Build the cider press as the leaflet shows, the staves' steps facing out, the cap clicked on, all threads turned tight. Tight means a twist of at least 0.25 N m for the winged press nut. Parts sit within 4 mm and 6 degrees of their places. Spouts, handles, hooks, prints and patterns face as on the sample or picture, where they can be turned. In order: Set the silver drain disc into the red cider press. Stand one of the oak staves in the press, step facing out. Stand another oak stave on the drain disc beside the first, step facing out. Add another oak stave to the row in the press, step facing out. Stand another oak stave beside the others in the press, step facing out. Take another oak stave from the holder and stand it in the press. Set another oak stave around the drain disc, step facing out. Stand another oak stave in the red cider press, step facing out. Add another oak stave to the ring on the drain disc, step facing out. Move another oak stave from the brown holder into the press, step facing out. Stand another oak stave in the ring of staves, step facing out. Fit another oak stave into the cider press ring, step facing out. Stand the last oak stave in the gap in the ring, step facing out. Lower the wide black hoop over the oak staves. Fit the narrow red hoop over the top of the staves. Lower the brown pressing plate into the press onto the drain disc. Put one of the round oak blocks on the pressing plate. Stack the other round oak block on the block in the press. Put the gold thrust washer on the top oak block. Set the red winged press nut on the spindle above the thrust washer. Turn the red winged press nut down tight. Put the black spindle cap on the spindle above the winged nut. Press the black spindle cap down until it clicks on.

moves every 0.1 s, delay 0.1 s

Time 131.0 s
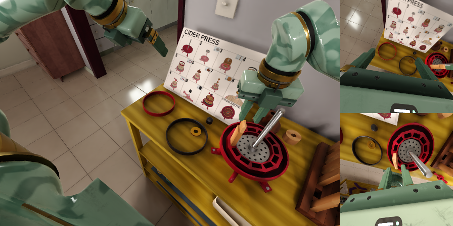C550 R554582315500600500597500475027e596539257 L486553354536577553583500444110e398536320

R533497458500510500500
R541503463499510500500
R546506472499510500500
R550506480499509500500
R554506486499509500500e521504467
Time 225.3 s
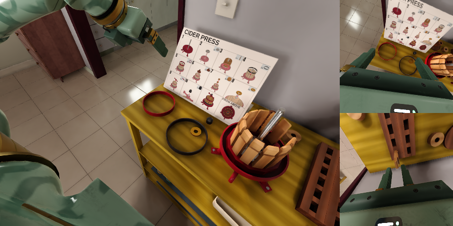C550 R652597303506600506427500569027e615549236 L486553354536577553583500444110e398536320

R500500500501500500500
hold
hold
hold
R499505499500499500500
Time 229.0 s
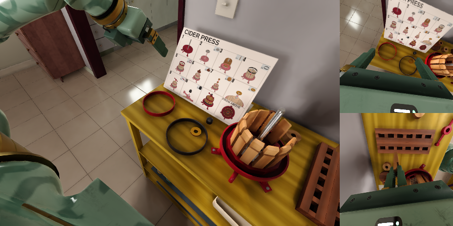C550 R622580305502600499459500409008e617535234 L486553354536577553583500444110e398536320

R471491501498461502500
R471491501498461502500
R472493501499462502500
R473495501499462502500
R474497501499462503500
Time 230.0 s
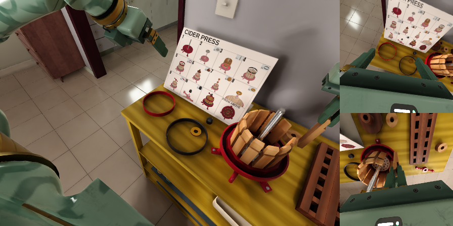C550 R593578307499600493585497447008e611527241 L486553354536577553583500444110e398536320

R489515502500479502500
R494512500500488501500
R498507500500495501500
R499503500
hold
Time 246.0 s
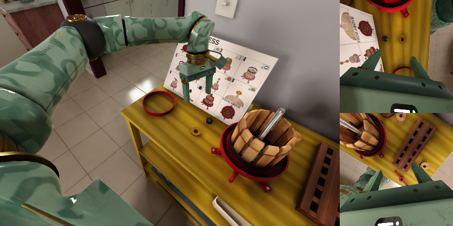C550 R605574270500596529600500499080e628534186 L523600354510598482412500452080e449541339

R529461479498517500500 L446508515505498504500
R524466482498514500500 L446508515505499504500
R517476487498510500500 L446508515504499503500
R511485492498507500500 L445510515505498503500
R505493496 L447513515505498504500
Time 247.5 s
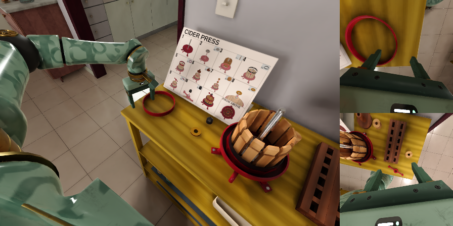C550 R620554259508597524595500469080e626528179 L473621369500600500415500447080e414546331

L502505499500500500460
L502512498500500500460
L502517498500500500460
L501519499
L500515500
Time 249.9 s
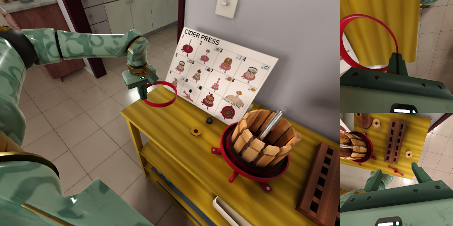C550 R620554259508597524595500469080e626528179 L475612368500600500411500454004e414543331

L530463477500510500500
L535467474500510500500
L537470473500510500500
L538472472500509499500
L537474472499509499500
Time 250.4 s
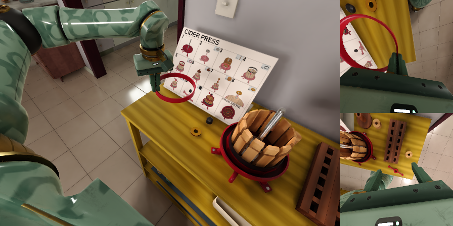C550 R620554259508597524595500469080e626528179 L490592356499600500404499471004e422535334

L537474472499509499500
L537473472500509499500
L537473472500509500500
L537473471500509500500
L537473472500509499500
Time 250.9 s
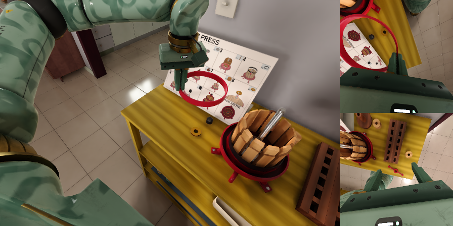C550 R620554259508597524595500469080e626528179 L510578341499600500401499488004e439528337

L537473472500509499500
L537473472500510499500
L538476472500510499500
L540479473500510499500
L541489475500510499500
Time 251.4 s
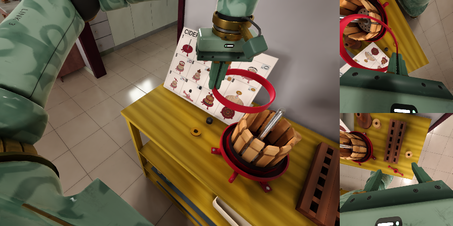C550 R620554259508597524595500469080e626528179 L531565326499600500400499505004e460518336

L542504479500510499500
L535520486499509499500
L522531493499506499500
L509534498
L502531500
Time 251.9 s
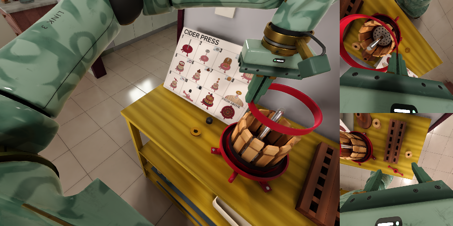C549 R620554259508597524595500469080e626528179 L549569316499600500402499522004e479520331

L500525500
L499518500
L499511500
L499504500
L499501500
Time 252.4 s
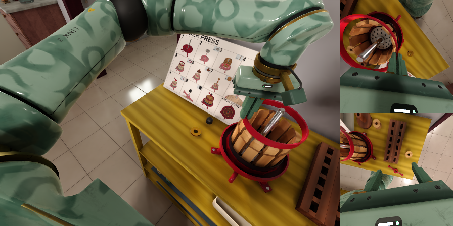C550 R620554259508597524595500469080e626528179 L550582316499600500402500522004e480527332

hold
hold
hold
L500499499
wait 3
L500502500500500498500
L500506500500500497500
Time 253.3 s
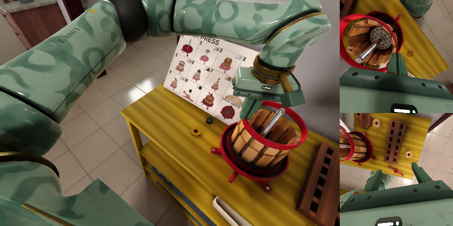C550 R620554259508597524595500469080e626528179 L550582316500600500402500522004e480527332

L500508500
L500508499e498511502
L500507499501500501500e505507499
L499506500501500504500
L500502500501501506500
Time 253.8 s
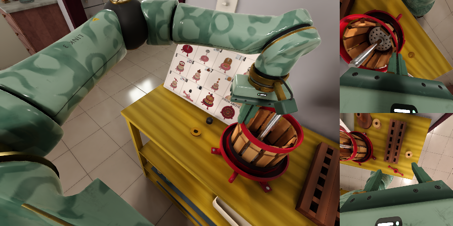C550 R620554259508597524595500469080e626528179 L551587316500600500402500522004e479531333

L500500500502500506500
hold
L499499499
hold
hold
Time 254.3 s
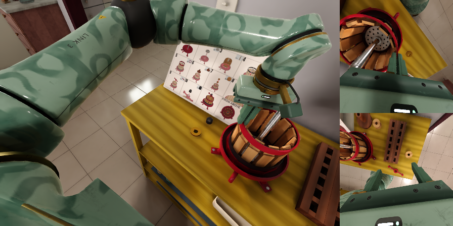C550 R620554259508597524595500469080e626528179 L550588316493600502403493522004e484529331

L500499499500500500511
hold
hold
hold
hold
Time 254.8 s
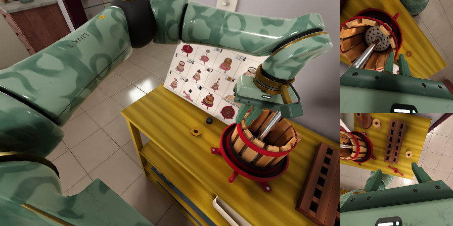C550 R620554259508597524595500469080e626528179 L551587316493600502403493522015e484529331

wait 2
R498504510501499500470 L499490500
R495510522502498499500 L496480501500499500500
R492515534503496499500e504500524 L486470505501492498500
R490519542503496500500e503500532 L472465508503483497500
R489521548504496500500 L462467514504478495500
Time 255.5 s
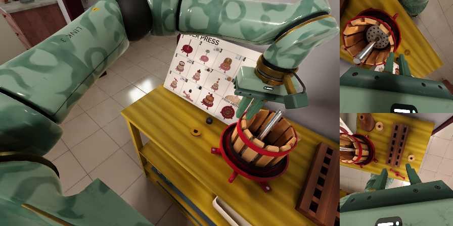C549 R618558267508596527596500472050e627528185 L548580317494600503402494517015e480525331

R489522550505495499500 L456475519503477494500
R489522550505495499500 L454480523502476494500
R489522550504495500500 L453483524502476494500
R489523550504495500500 L453484525502476494500
R489522551505495499500 L453485525502477494500
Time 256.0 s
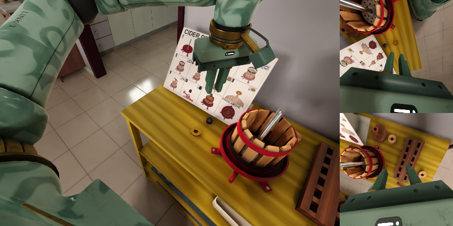C550 R613570294505594533598501481050e627532206 L526567327503600507403505475015e453521337

R489522551505495499500 L453485526502477494500
R489522551505495499500 L452485526503476494500
R490523550505495499500 L452486526503476494500
R490523550505495499500 L453486526502477493500
R489523550505495499500 L458487523502479494500
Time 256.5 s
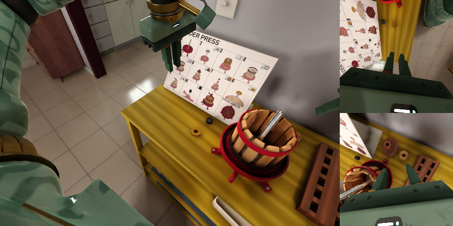C550 R608583321503592540600501490050e620539228 L501559341511598515424518437015e424522333

R489523550505495499500 L464489519502482495500
R490526548505495499500 L474492514501487497500
R492529544506495499500 L484495508501492499500
R495534530505495499500 L493497504501496500500
R498535515504496499500
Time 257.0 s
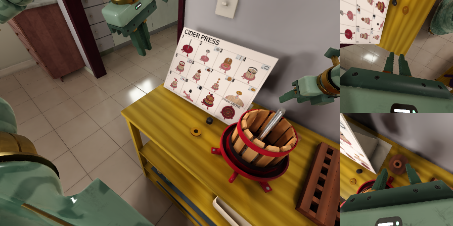C550 R602597346499588547600501500050e606548248 L484554350515597521447526419015e409525326

R500527505
R500517501
R500508500
R500503500501500500500
hold
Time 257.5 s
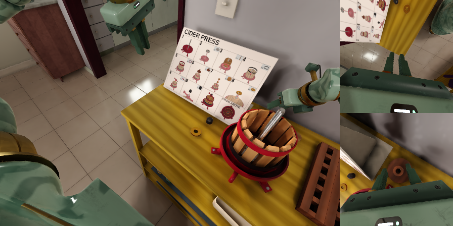C550 R601610350498587549600500504050e601556251 L484554351514597522448526419015e409525326

hold
hold
R501507499
R501515499
R501522499
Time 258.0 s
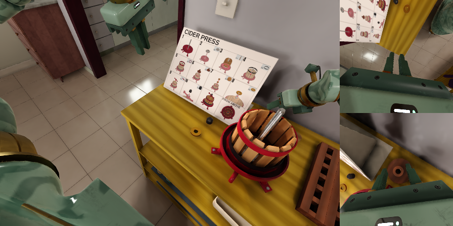C550 R602611350498587550600500504050e601556251 L484554351514597522448526419015e409525326

R501524499
R500519499
R500512499
hold
R499501500
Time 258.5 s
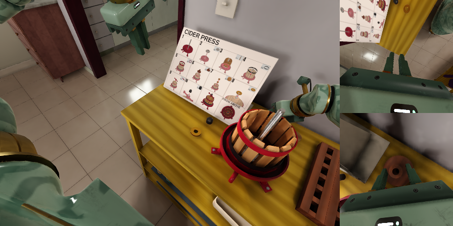C550 R602621350498587550600500504050e598562251 L484554351514597522448526419015e409525326

hold
hold
R500499499500500500460
R500499499500500500460
R500499499500500500460
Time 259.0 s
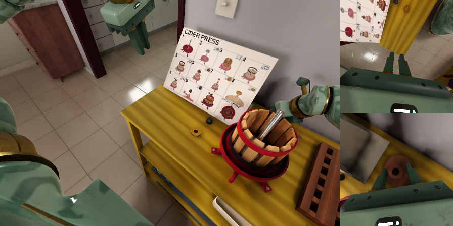C550 R602622350498587550600500504049e598562251 L484554351514597522448526419015e409525326

R500499500500500500490
R500498500500500500490
R500492500500500500490
R500483499
R499469499500497500500
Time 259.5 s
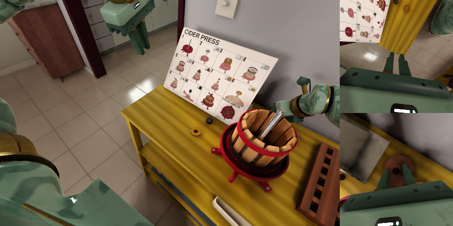C550 R602621350498587550600500504033e598561251 L484554351514597522448526419015e409525326

R499457499500493500500
R498449499499491500500
R498445497499489500500
R495445492500488500500
R491446486500487500500
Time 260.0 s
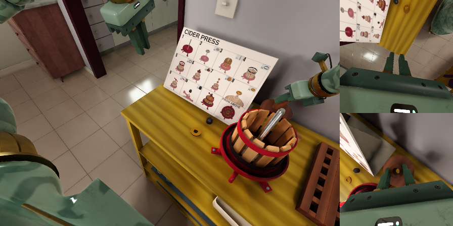C550 R601598350492587548599500516033e603549251 L484554351514597522448526419015e409525326

R488449478500487500500
R485451473500487500500
R483455469500488500500
R482457467500488500500
R483462468500489501500
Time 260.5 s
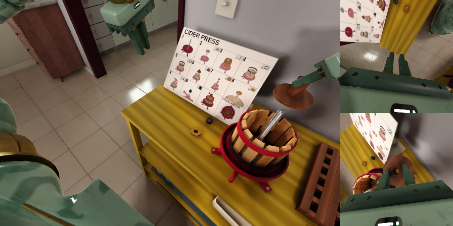C550 R595572338482587546592499538033e611536242 L484554351514597522448526419015e409525326

R484466471500490501500
R487474478500492501500
R491482485500495500500
R495490491500497500500
R498495495
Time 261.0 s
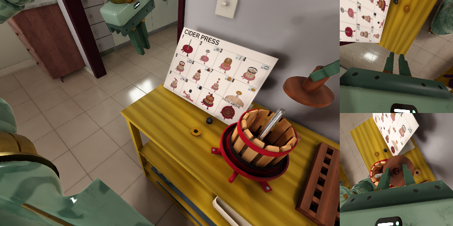C550 R587556326474587543585500552033e616529234 L484554351514597522448526419015e409525326

hold
hold
hold
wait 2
R493500495
R485500490
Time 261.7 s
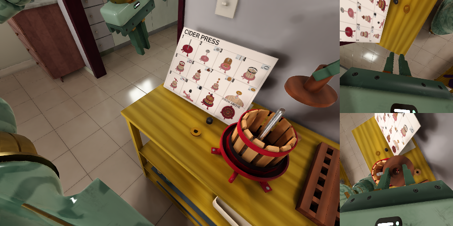C550 R587555324474587542585500553033e616528233 L484554351514597522448526419015e409525326

R478500486
R474501483500499500500
R472502482
R473502483
R478503486500500500500
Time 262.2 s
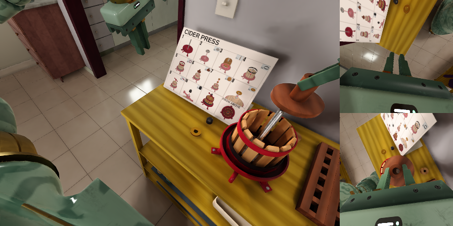C550 R574556317474587543584499554033e618529231 L484554351514597522448526419015e409525326

R485506490
R492508495
R498509498
R500508499
R500507499
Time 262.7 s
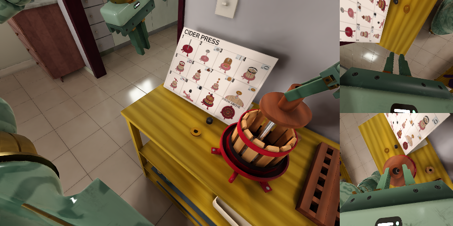C550 R568560313474586543584499554033e619531230 L484554351514597522448526419015e409525326

R500505500
hold
R500499499500500499500
hold
R500501499
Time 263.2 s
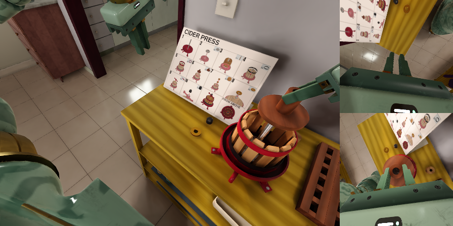C550 R568562313474587543584499554033e619532230 L484554351514597522448526419015e409525326

R500514500
R500529500
R500535499
R500536499500500500500
R500535499
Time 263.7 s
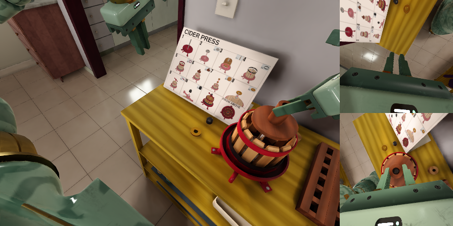C550 R568574313474587543584499554033e620538229 L484554351514597522448526419015e409525326

R500535499
R499535499
R499535499
R500531500
R500526500
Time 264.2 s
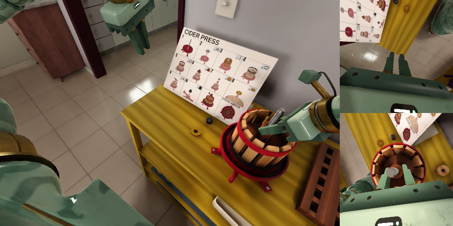C550 R568593313474587542584499554033e620548228 L484554351514597522448526419015e409525326

R500518499
R500510499
hold
hold
hold
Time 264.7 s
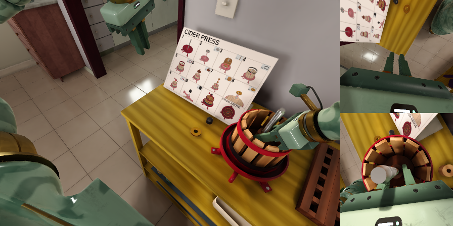C550 R568600313474587542584499554033e619553228 L484554351514597522448526419015e409525326

R500499500500500501516
hold
R500500499
hold
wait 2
R500492499500500499519
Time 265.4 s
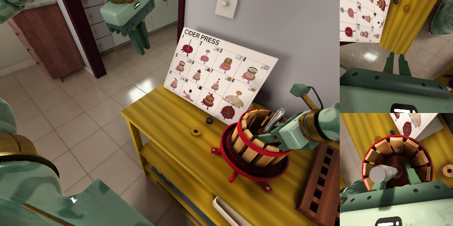C550 R568600313474587542584499554049e619553228 L484554351514597522448526419015e409525326

R501484497
R502475496
R503470494
R506465489500502500500
R512464485500504500500
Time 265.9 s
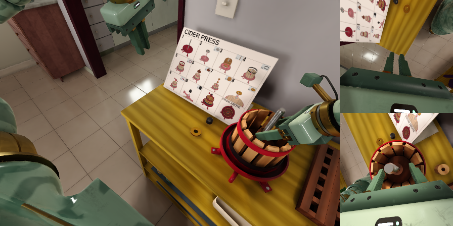C550 R569591312474587543584499554068e621548227 L484554351514597522448526419015e409525326

R525471489499507500500
R538482499499510500500
R545495513499511500500 L500500500
R547505524499510500500
R547510529500509500500
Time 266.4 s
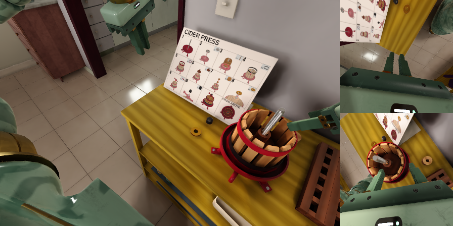C549 R585579310481587545591499541068e624541220 L484554351514597522448526419015e409525326

R545513530500509500500
R544517530500510500500
R541522529501510499500
R536531525501510499500
R529540520501511499500
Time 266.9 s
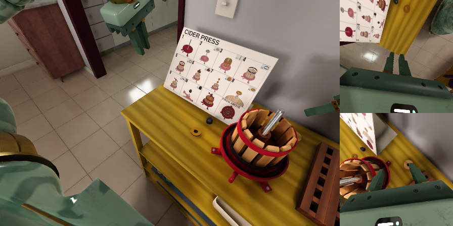C550 R609587325488587547597500525068e621545227 L484554351514597522448526419015e409525326

R518548512501511500500
R508552505501510500500
R502549502501508499500
R500543501501506499500
R499530500501504500500
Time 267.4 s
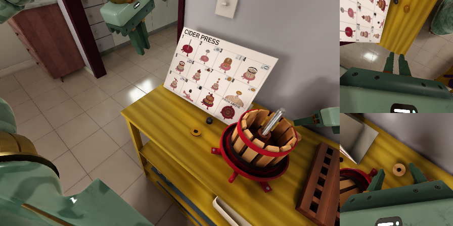C550 R617611331496587549600500507068e616557232 L484554351514597522448526419015e409525326

R499518499
R500508499
R500504500
hold
hold
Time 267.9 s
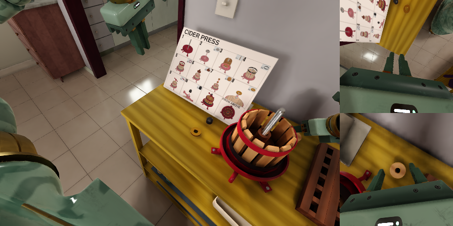C550 R617621331498587550600500504068e614562232 L484554351514597522448526419015e409525326

hold
R500506500
R500514501
R500521501
R499522501
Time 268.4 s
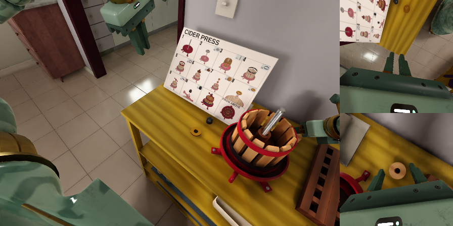C550 R618624331498587550600500504068e614563233 L484554351514597522448526419015e409525326

R500517499
R500510499
R500505500
hold
hold
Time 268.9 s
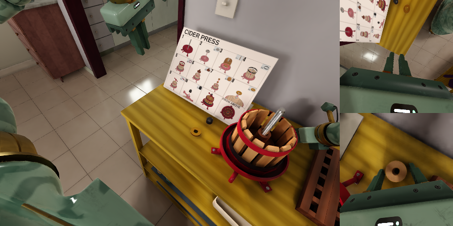C550 R617632332498587550600500504068e611567234 L484554351514597522448526419015e409525326

hold
R500499499500500500460
R500499499500500500460
R500499500500500500460
R500499500500500500490
R499495500501500500490
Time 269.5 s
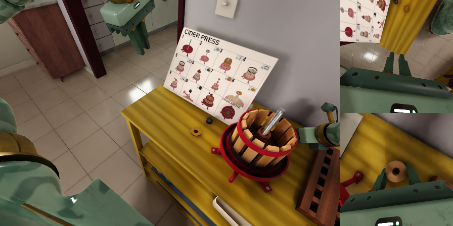C550 R618632331498587550600500504049e611567234 L484554351514597522448526419015e409525326

R499489499501500500490
R498479497500499500500
R494469494499496500500
R491461490499493500500
R487457486499491500500
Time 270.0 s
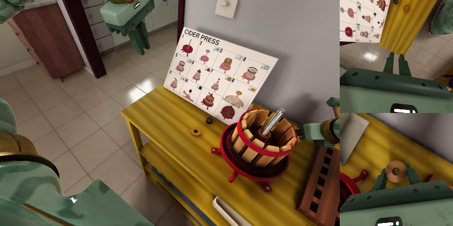C550 R616624331497587550600500506049e614563232 L484554351514597522448526419015e409525326

R485455485499490500500
R484454484499490500500
R483454484499489500500
R481455484500489501500
R479455484500489501500
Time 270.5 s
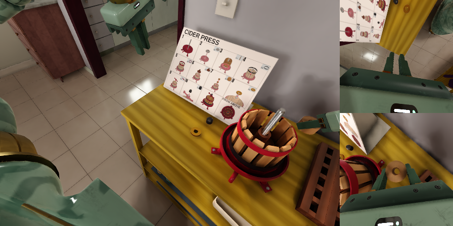C550 R609600323489587548597499523049e621551225 L484554351514597522448526419015e409525326

R476456485499489500500
R472459486499489500500
R468461486500489501500
R468465487501489501500
R469469488500490500500
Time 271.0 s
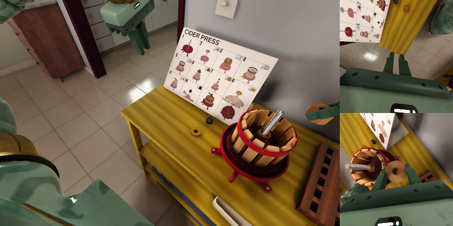C550 R595578316480587545591500542049e623541221 L484554351514597522448526419015e409525326

R473475490500492500500
R480481493500494501500
R488488496
R494494498500498500500
R497497499
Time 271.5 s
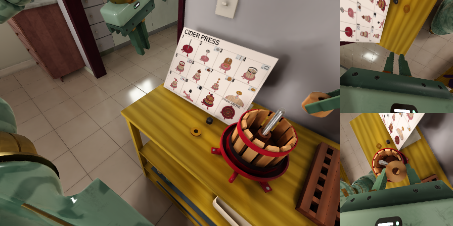C550 R583566311474587542585500553049e623535222 L484554351514597522448526419015e409525326

hold
hold
hold
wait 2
R491500500
R482501502
